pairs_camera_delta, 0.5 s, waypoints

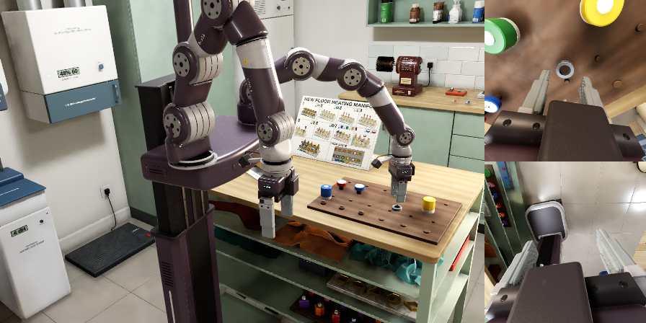R 82 136 974, 6 93 37, -48 35 -81, 94. L 546 118 1488, 7 93 37, -2 37 -93, 49. Base. Camera 759, -6 -93 -37

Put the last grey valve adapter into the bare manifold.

R: position x=+1 y=+0 z=+0 | L: position x=+3 y=+39 z=+15 | base forward=+0 left=+0 turn_left=+0.0
